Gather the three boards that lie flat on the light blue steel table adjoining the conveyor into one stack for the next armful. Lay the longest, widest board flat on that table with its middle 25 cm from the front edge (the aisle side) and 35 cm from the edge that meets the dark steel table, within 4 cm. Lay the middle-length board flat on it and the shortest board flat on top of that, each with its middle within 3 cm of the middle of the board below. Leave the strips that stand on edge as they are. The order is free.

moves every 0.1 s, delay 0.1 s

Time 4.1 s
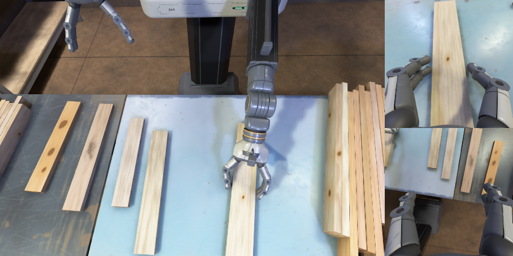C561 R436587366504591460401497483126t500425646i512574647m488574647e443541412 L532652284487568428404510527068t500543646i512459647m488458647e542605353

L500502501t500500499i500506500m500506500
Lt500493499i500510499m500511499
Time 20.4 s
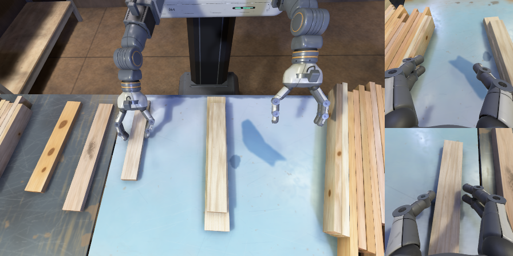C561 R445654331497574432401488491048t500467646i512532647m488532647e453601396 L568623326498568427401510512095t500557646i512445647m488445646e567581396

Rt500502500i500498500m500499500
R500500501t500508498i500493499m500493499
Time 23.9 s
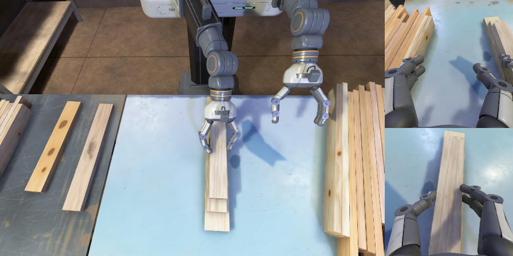C561 R514645315497574433401489493043t500469645i512529646m488531646e508595379 L568623326498568427401510512095t500557646i512445647m488445646e567581396

R499500501
hold
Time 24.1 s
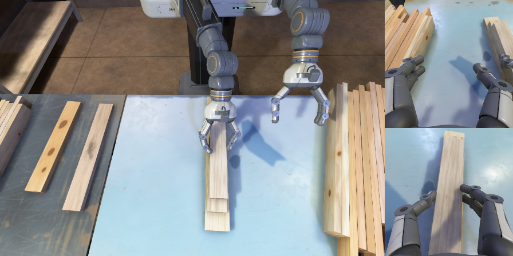C561 R514645315497574433401489493043t500469645i512529646m488531646e508595379 L568623326498568427401510512095t500557646i512445647m488445646e567581396

hold
Rt500504499i500497499m500496499
R499499500t500500501i500499500m500499500
Rt500499500i500502500m500502500
Rt500497500i500503500m500503500
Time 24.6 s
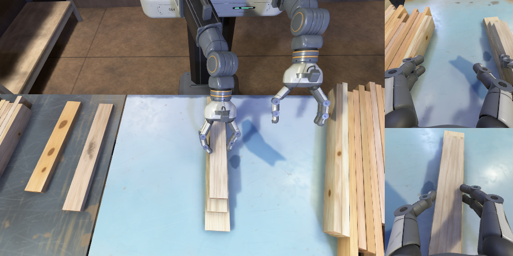C561 R513645315497574433401489493045t500468646i512529646m488531646e508595379 L568623326498568427401510512095t500557646i512445647m488445646e567581396

R500498501t500496499i500505500m500504500
R500495501t500492500i500510500m500508500
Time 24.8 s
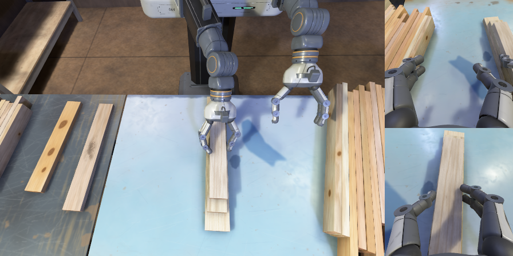C561 R513646315497574433401489493048t500467646i512530646m488533646e508595379 L568623326498568427401510512095t500557646i512445647m488445646e566581396

R500488501t500487500i500516500m500513500
R499481501i500513500
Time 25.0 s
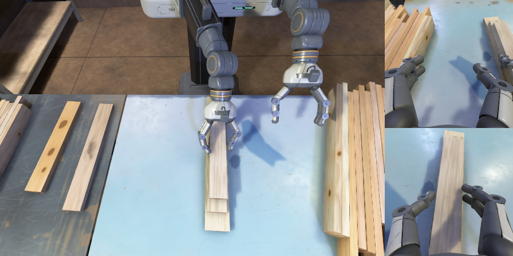C561 R513644315497574433401489493057t500462645i512536646m488537647e508594379 L568623326498568427401510512095t500557646i512445647m488445646e567581396

R497471505m500507500
R494462509t500497500
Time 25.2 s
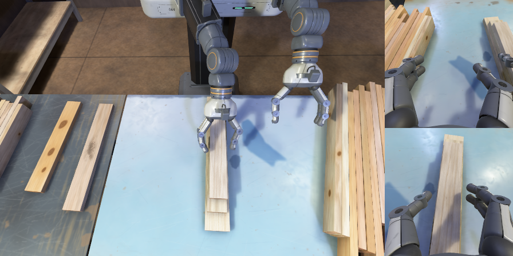C561 R513640315497574433401489493073t500455646i512545647m488545647e507589380 L568623326498568427401510512095t500557646i512445647m488445646e567581396

R488460518
R483463526
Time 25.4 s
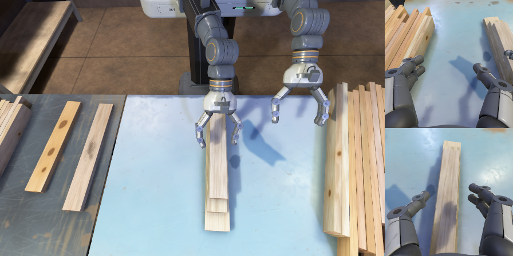C561 R512632317497574433401489493076t500453646i512546646m488546647e505583383 L568623326498568427401510512095t500557646i512445647m488445646e567581396

R481470529
R483477526
